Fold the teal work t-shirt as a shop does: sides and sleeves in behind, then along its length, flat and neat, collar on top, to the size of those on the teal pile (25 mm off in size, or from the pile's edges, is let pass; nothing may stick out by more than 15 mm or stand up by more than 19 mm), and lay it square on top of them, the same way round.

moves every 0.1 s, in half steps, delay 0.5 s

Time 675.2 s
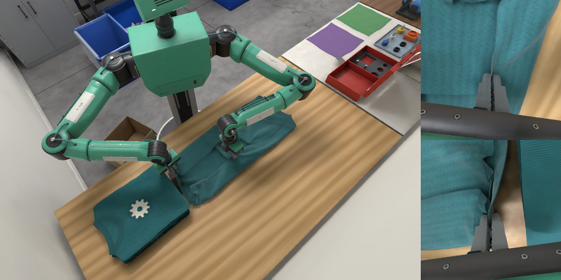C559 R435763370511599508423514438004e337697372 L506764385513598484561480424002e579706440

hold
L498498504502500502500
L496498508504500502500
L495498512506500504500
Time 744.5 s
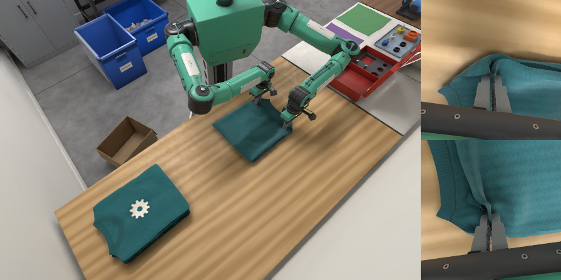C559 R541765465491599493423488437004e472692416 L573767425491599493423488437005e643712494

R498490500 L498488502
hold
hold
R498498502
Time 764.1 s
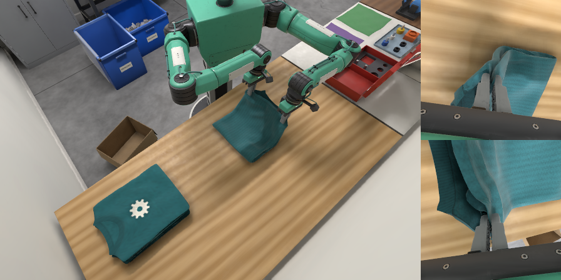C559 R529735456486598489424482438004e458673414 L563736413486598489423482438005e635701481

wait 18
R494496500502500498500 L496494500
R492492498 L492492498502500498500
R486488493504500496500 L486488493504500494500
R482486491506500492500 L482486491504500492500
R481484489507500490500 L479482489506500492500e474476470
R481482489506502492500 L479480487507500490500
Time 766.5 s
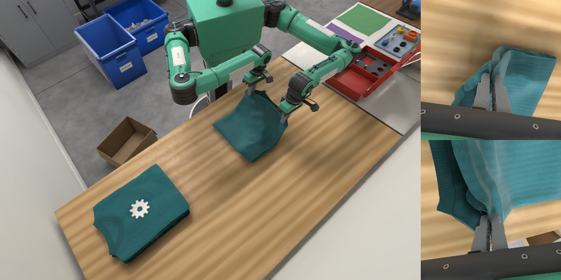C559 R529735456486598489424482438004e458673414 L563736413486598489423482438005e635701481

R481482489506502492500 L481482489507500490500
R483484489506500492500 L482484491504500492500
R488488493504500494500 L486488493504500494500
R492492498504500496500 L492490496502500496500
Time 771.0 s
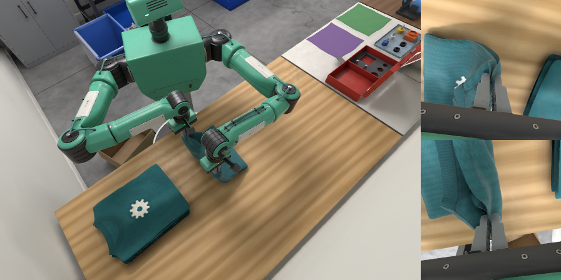C559 R453729395497600498422497438004e370675358 L486730352497600498422497438005e555693414

hold
R494498498 L494498498
R488500493 L490498493
R483502489502500498500 L483500489502500498500
R477502485502500496500 L477500485502500496500
R471502478502500496500 L471502478
R467502476 L467502476500500496500
R467502474502500498500 L467502476502500496500
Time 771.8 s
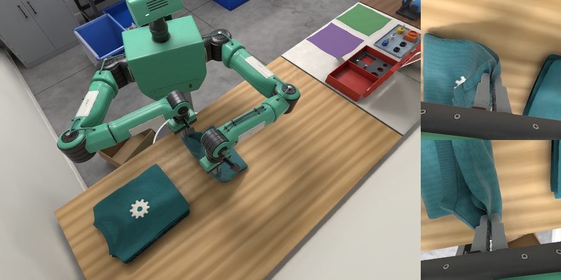C559 R452729395497600498422497438004e370675358 L486730351497600498422497438005e555693413

R467502474502498496500 L469500476
R467502476502498496500 L469502476502498496500
R469502476502500496500 L467502476
R469502474 L467502476502500496500
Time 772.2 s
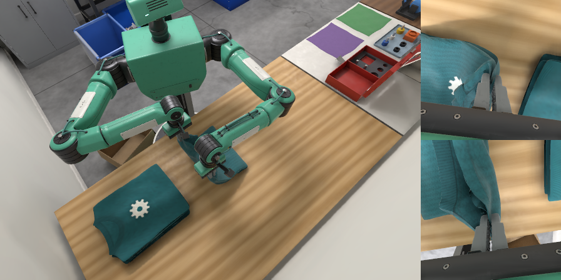C559 R447729391499600500422499438004e362677358 L481730347499600499422499438005e549693409

R467504474502500498500 L469500476
R467504476 L467502476
R467502476 L467502476
R469502476 L467502476
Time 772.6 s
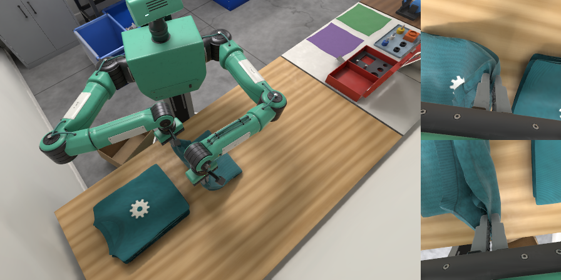C559 R440730385502600501422502437004e351679360 L474731341502600502422502437005e540692404

R469502476500500498500 L467502476500500498500
R467502476 L467502476
R467502476 L467502476e451490485
R469502476e465500516 L469502476500500500500
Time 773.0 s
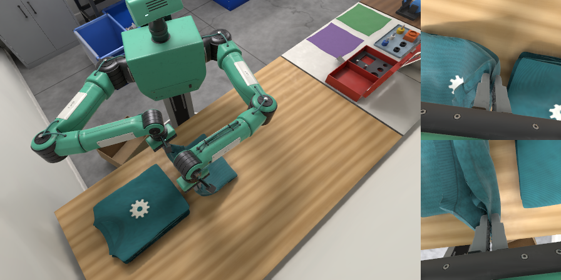C559 R433731379503600503422504437004e341682363 L466732336503600502422504437005e531691400

R469502476 L469502476
R473500478 L471500478
R477502483 L475500483
R483500487500500498500 L483500489500500498500
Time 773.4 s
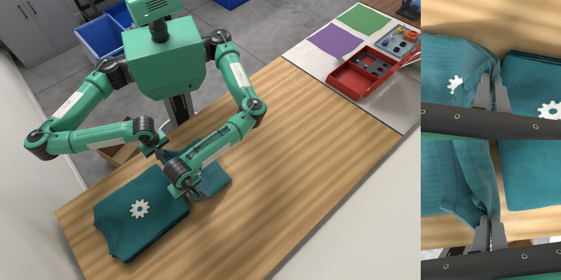C559 R425732373504600503422505437004e332683366 L459733330504600503422505437005e521691396

R488500491 L490500493
R494498498 L496498498
L500498500
hold
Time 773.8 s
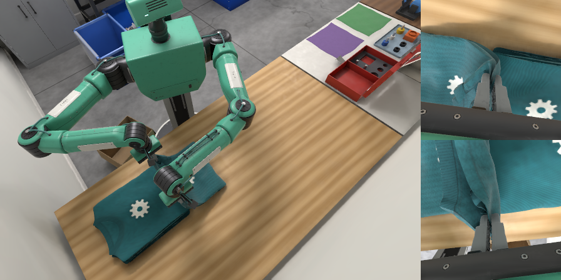C559 R419733368504600503422505437004e325684369 L452734324504600503422505437005e511689394

R502498502
hold
hold
hold
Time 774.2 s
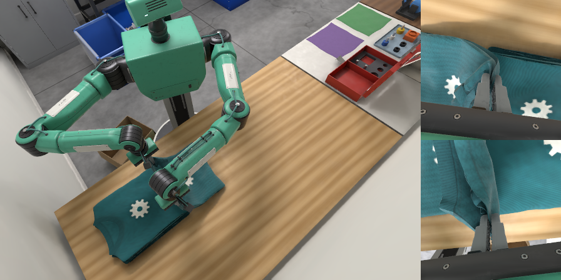C559 R416733366505600503422505437004e322684371 L450734322505600503422506437005e506689393

hold
L504498504
R504498504 L506496506
hold
hold
R502496502
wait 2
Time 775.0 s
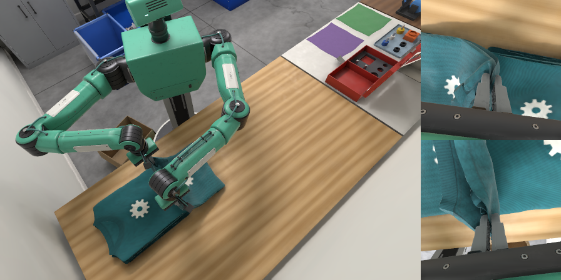C559 R416733366505600503422505437004e322684371 L450734322505600503422505437005e505689393

hold
hold
hold
L504498504
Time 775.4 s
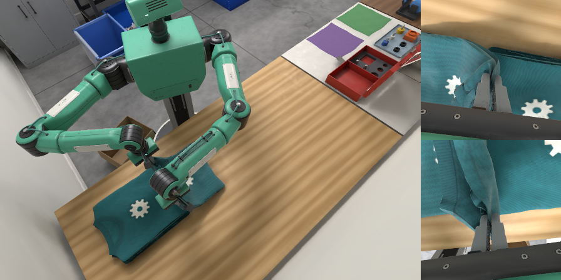C559 R417733366505600503422505437004e322684371 L451734323504600503422505437005e506689393

R504498504 L506498504 B500500499
R506498504502498500500 L508498504500498500500 B501500498
R508498504 L510498507 B501500496
R512498505500498500500 L516498509500498500500 B502499495
R514498507 L517498511500498500500 B502499493
R516498509500496500500 L519496511502496500500 B503498492
R518498509 L523498513502496500500 B503498491
R520498509500496500500 L527498514500496500500 B504498490
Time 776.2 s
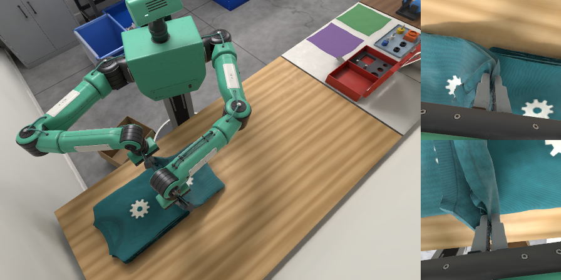C559 R417733366504600503423506437004e322684371 L451734323504600503423505437005e507689393

R523498509500496500500 L531498516500496500500 B504499488
R525498511500494500500 L533496516500494500500 B505498487
R527498512500494500500 L535498518500494500500 B505498486
R527498512500494500500 L537498520500494500500e541500510 B505498485
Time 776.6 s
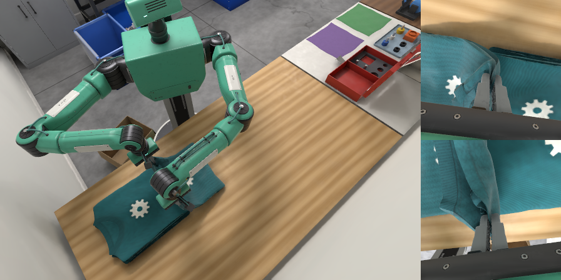C559 R417733366504600503423506437004e322684371 L451734323504600504423506437005e509689391

R529500512500494500500 L541498520500494500500 B506497483
R533498514500494500500 L545496523500494500500 B506497482
R533498514500492500500 L545498523502492500500 B506497482
R537498514500492500500 L547498525502492500500 B507497481
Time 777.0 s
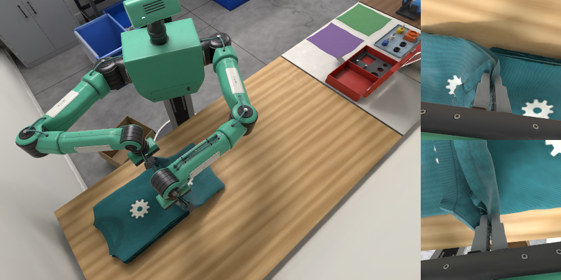C559 R417733366504600504423505437004e323684370 L451734323504600503423505437005e512691388

R539498516500492498500 L551498525500492500500 B508497480
R539498514500492498500 L553498525500492498500 B507497479
R539498516500492500500 L555498527502492498500 B507496478
R539498518500490500500e539492482 L554496529502492500500 B508496478
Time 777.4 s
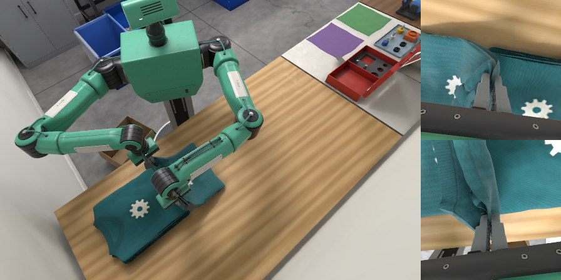C559 R417733366504600503422505437004e322684369 L451734323504600503422505437005e517691383

R541498516500490500500 L555498527500490500500 B508496477
R545498517500490500500 L557500525500490500500e557500523 B508496476
R545498519500490500500 L559498527500490500500 B509496476
R543498519500490500500 L558496529500490500500 B509497476
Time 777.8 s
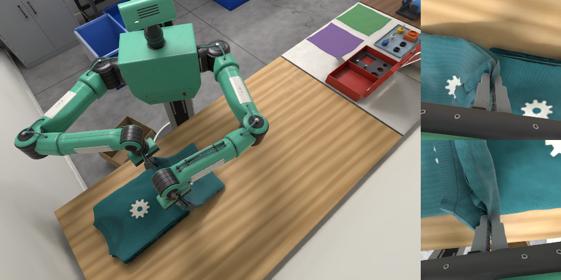C559 R417733366505600504422506437004e322684368 L451734322504600503423505437005e521693378

R543500517500492500500 L558500529502490498500 B509496475
R543498517500492498500 L560498530502492498500 B508496475
R543498519500490498500 L558496529500490500500 B508496476
R545498519500490500500 L558498531500490500500 B509496475
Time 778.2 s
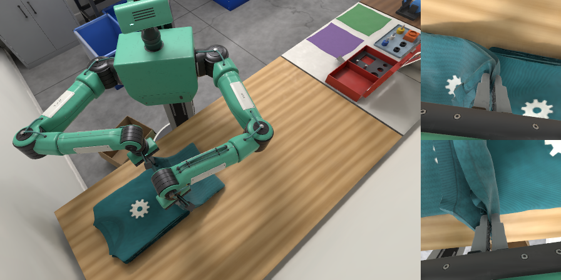C559 R417733366504600504423505437004e322682367 L451734323504600503422505437005e525694372

R545498519500490500500 L560498530500490498500 B509496475
R543498517500490500500 L559498527502490498500 B509496475
R543498519500490500500 L558498529502490500500 B509496476
R543498519500490498500 L558498529500490500500 B509496476
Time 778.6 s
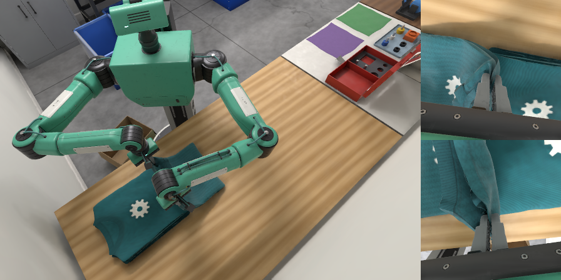C559 R417733366504600503422505437004e322682367 L451734322504600504422505437005e528694366

R543500519500490498500 L556498529500490500500e550498531 B508496476
R541498516500490500500 L554498529500492498500e550492531 B508496476
R539498516500492500500 L555496527500492498500e546496531 B508496476
R537498516500492500500 L553496527502492500500 B508497477
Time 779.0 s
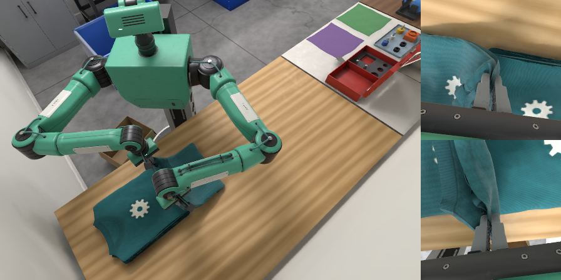C559 R417733366504600504422505437004e322682367 L451734322504600503423505437005e530696360

R537500516500490500500 L551498527502490500500 B508497478
R539500516500490500500 L551500525500490498500 B508497479
R535498516500492498500 L549498523500492498500 B507496479
R533496516500494498500 L545498525500494500500 B507497480
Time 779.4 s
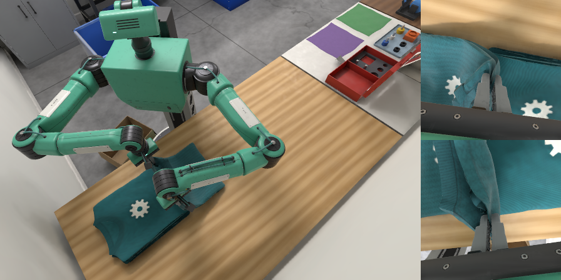C559 R417733366504600504423505437004e322682367 L451734322504600503422505437005e532695356

R531498516500494498500 L543496525500494500500 B506497481
R531498514500492500500 L543496523500492498500 B506497482
R529498512500492500500 L541498520500492498500 B506497483
R527498512500494500500 L535498520500494500500 B506498484
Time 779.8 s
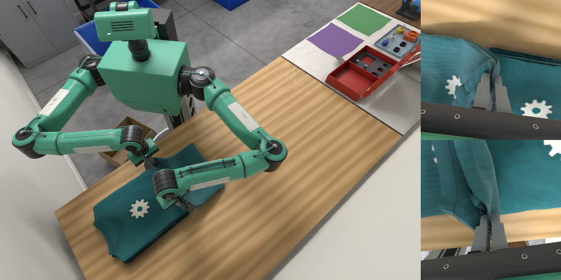C559 R417733365504600504423505437004e322682367 L451734322504600503423505437005e533695352

R523500509500494500500 L533498518502494500500 B505498485
R523498511 L531498516 B505498487
R521498511500496500500 L529498516500496498500 B505498488
R520498509500496498500 L525498515500496498500 B504498489
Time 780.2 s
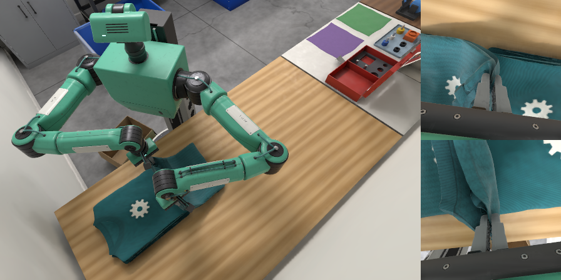C559 R416733366504600504422506437004e321682368 L450734322504600503422505437005e534695350

R516498507500496498500 L521498513500496500500 B503498490
R514498509500496500500 L519496511500496500500 B503498491
R512498509 L517496511500496500500 B503499492
R510498507500498500500 L514498509 B502499494
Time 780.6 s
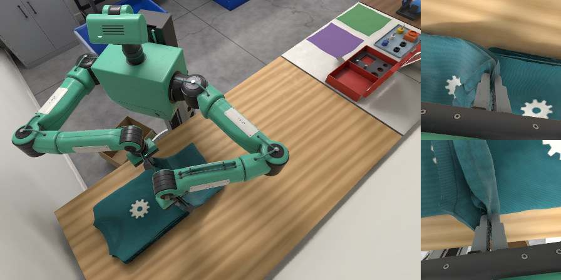C559 R416733365504600504422505438004e322681369 L450734322504600504422505438005e534695349

R508498504 L510498507 B501499496
L506498506 B501500497
R502498504498498500500
L502498502500498500500
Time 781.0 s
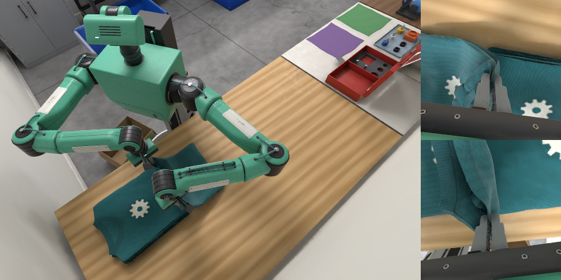C559 R416733365504600504422506438004e321681369 L450734322504600504422505438005e534694348

hold
R498498504
hold
hold
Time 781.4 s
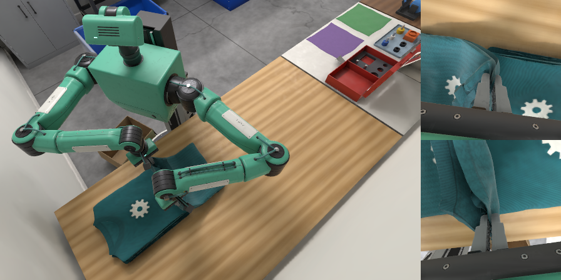C559 R416733365504600504422506438004e321681370 L450734322504600504422505438005e534694348

hold
hold
hold
hold
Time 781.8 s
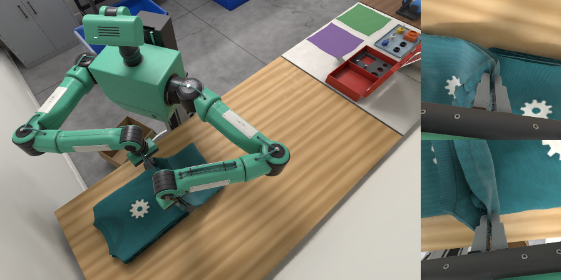C559 R416733365504600503422505437004e322681370 L450734322504600504422505437005e535694348

R494498500 L494498500
R490498495502500498500 L490498495502500498500
R483498489502500496500 L483498489502500496500
R477498485502500496500 L477496485502500494500
R473498482504500494500 L473496482502500494500
R471498480504500494500 L471498480504500494500
R469498478504500494500 L469498480504500494500
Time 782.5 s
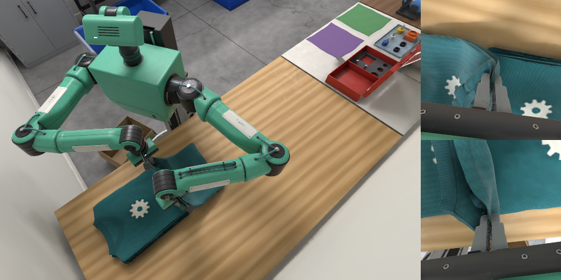C559 R416733365504600503422505437004e321681370 L450734322504600504422505437005e534694348

R469498478504500494500 L469498480504500494500
R469498478504500494500 L469498478504500494500e464488472
R471498478504500494500 L471496478502500494500e463478474
R471498478504500494500 L469494478502500494500e461472474
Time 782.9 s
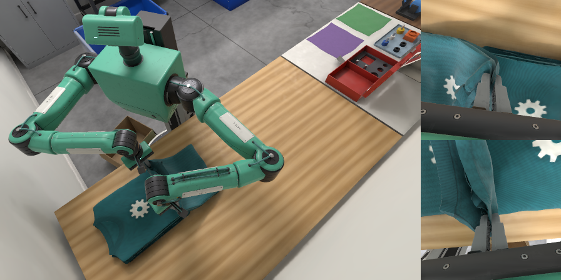C559 R411733362507600505423509437004e316683371 L445734318507600506423509437005e528695343

R469496478504500494500 L469496480504500494500e457472473
R469498478504500494500 L469498478504500494500
R469498478504500494500e488510505 L469498478504500494500e457472477
R471500480504500494500 L469500478504500494500e459470480
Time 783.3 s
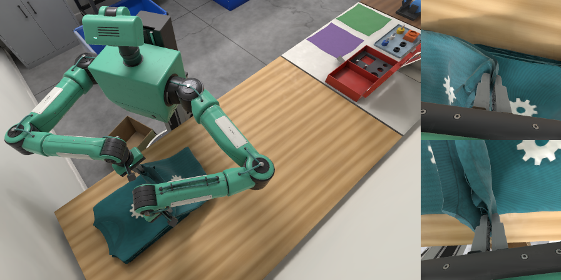C559 R405733356511599509423514438004e309686374 L439734313511599510423515438005e520694336

R469498480504500494500 L469496478502500494500e453472479
R469500478504500494500 L469498480502500494500e455476481
R469500478504500494500 L469498478504500494500e451482481
R469502478504500494500 L469500478504500494500e453484483
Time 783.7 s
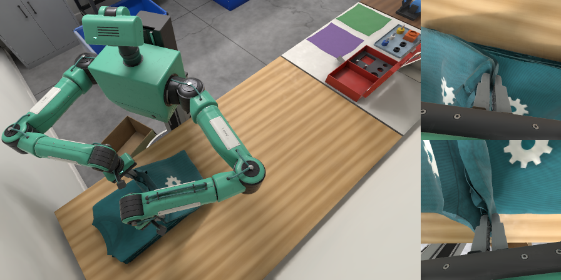C559 R399733351515598512424520438004e303688376 L433734308515598513424520438005e511689331

R469504478504500494500 L469504480504500494500e447482483
R469504478504500494500 L469502480504500494500e449486485
R469504478504500494500 L467502480504500496500e447494485
R469504478504500494500 L469504478504500494500e445488487
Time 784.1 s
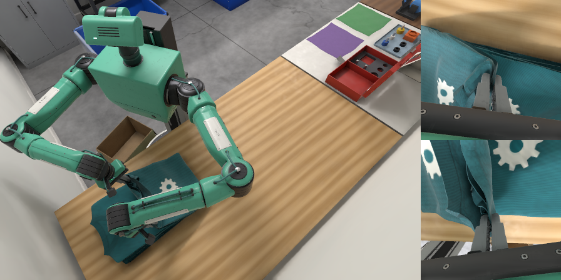C559 R392733346519597516425525439004e299690379 L426734303520597516425525439005e502683327

R471504478504500494500 L471504478504500494500e445484489
R473504482504500494500 L471502482502500496500e450490491
R477502485 L475502485502500496500e452498491
R483500489502500498500 L483502489502500496500
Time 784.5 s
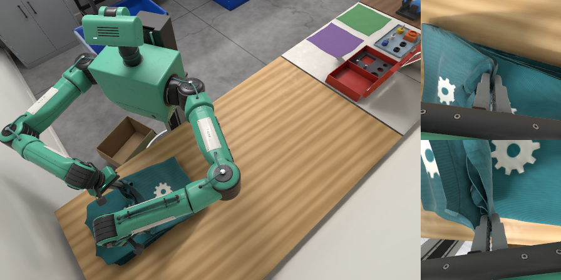C559 R386735341524595519426530440004e296693381 L420735298524595519426531440005e492679323

R488500493502500498500 L488502493
R494500498 L494500498500500498500
hold
hold
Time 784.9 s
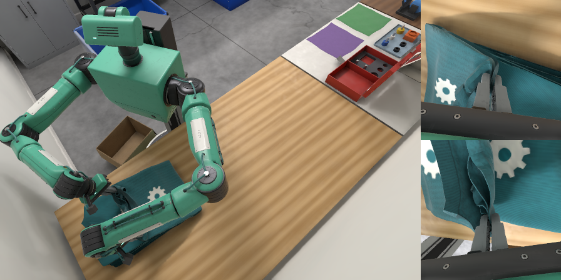C559 R380736336528593522427536441004e293695382 L414736292527594522427535441005e482676321

hold
hold
R498498502
R496498504 L496496504
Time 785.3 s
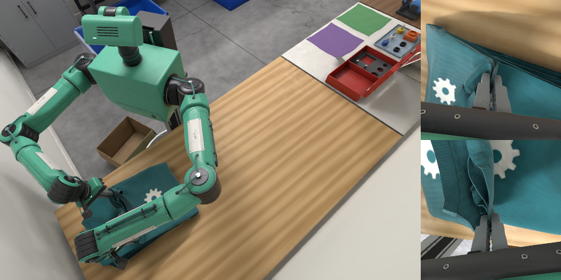C559 R377736333529593524428537442004e293696383 L411737290529593523428537441005e477677320

hold
R496498504
hold
L500498502
hold
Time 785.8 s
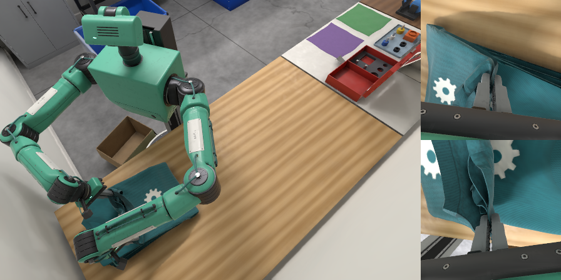C559 R377736333529593524428537442004e293696383 L411737290529593523428537441005e477676320

hold
hold
hold
hold
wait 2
